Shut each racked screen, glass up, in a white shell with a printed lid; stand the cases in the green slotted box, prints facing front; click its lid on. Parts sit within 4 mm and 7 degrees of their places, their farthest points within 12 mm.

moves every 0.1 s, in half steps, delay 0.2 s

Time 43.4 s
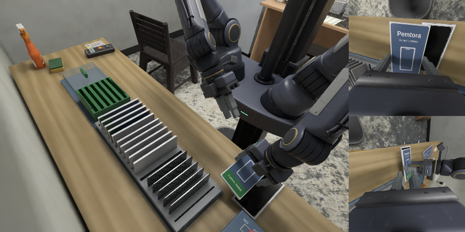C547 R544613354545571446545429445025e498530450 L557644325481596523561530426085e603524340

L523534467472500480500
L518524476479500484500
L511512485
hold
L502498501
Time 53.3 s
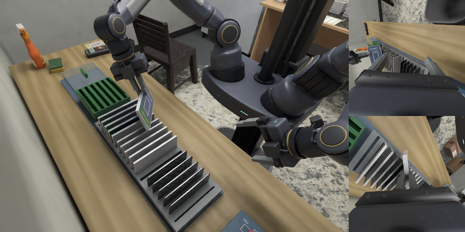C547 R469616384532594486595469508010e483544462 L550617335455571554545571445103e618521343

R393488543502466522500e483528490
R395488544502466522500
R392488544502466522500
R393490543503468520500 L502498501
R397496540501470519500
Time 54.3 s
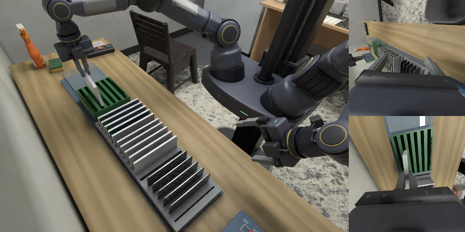C547 R414613407505600500581496559010e475559453 L550617335455571554545570445103e618521343

R483502506
hold
hold
hold
hold
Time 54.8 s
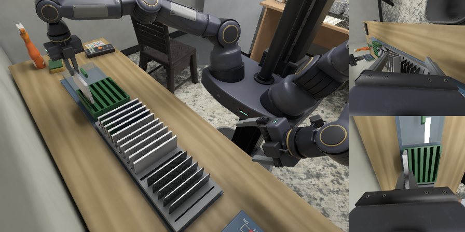C547 R404615411500600500577500564010e473566447 L550617335455571554545571445103e618521343

hold
R505496499
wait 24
R507510504498500496500
R511522504496500495500
R509536505496500495500
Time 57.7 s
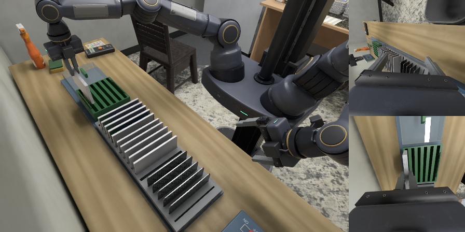C547 R404615410500600500577500564010e473565447 L550617335455571554545571445103e618521343

R505540503
R502536501
R502522501498500499500
R502510501
R502506501
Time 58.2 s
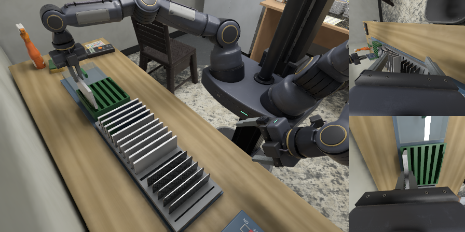C547 R405623411503600498577499564010e472567451 L550617335455571554545571445103e618521343

R500502500
R498502499
R496502500
hold
R501498505
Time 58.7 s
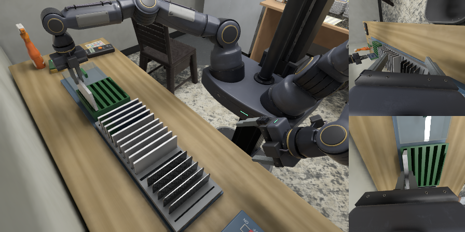C547 R405625411503600498577499564010e471569451 L550617335455571554545571445103e618521343

R505498507
R503500506502500501500
R504500500502500504500
R506502497504500505500
R505502499504500505500
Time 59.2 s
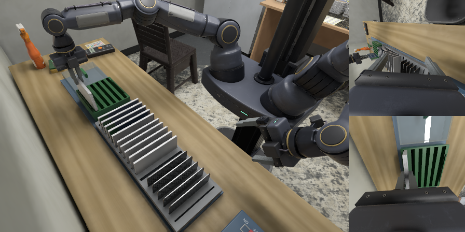C547 R404626411503600498577499564010e471569451 L550617335455571554545570445103e618521343

R505500499
hold
hold
hold
hold
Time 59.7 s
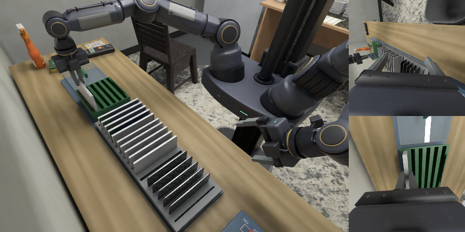C547 R405627411500600500577500564010e472567452 L550617335455571554545571445103e618521343

R502508501501500498500
R502520501
R503534502
R503540502e491524508
R503536502e491522504
R503530502e491520500
R503518502e494510494
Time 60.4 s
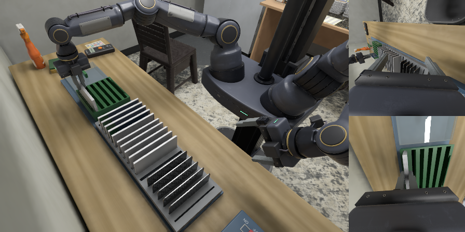C547 R405633411501600501577499564010e471570453 L550617335455571554545571445103e618521343

R503510502501500498510e499510495
R504502500501500498506
hold
hold
hold
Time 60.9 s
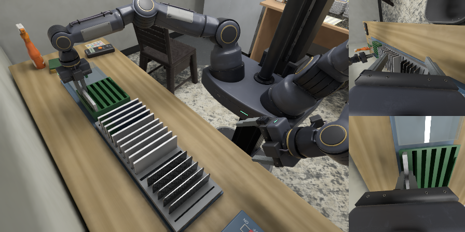C547 R405638411501600501577498564010e470573453 L550617335455571554545571445103e618521343

R502498501
R502496501
R502486501
R503470499499498502500
R509448492499494502500
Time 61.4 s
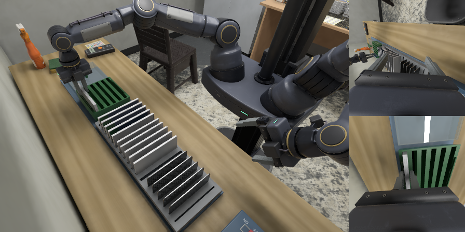C547 R405638411502600501577498564016e470573453 L550617335455571554545571445103e618521343

R524436479500486500500
R547452453500474500500
R568480433500460500500
R579494423500454500500
R579496421500452500500
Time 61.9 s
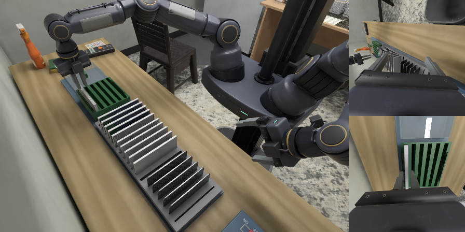C547 R410627406501600501570498571016e472566452 L550617335455571554545571445103e618521343

R579498423498452499500e506490481
R580496419498452499500e507496476
R577496422498454499500
R580496419500452500500
R579498423499454502500
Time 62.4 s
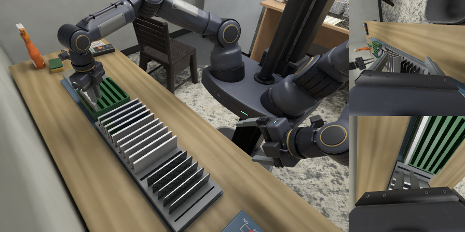C547 R430626386501600501534499594016e475561449 L550617335455571554545571445103e618521343

R579496421497452501500
R578496420498452499500
R580496419500452500500
R579498421500454500500e516516440
R579496423498454499500
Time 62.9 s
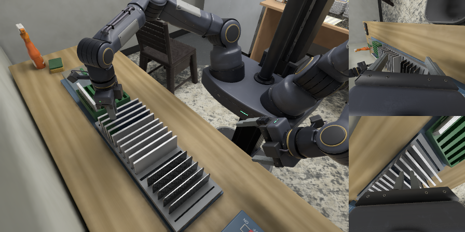C547 R450626365500600501492499600016e478559437 L550617335455571554545571445103e618521343

R576498423498454499500
R575498425499454502500
R570506429500456500500
R560516440498464499500
R538524462498476499500
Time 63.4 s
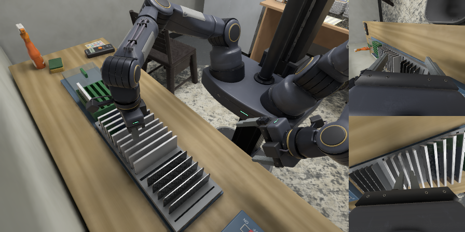C547 R470626344500600501452499588016e484562421 L550617335455571554545571445103e618521343

R519524483
R505516499499498502500
hold
hold
hold
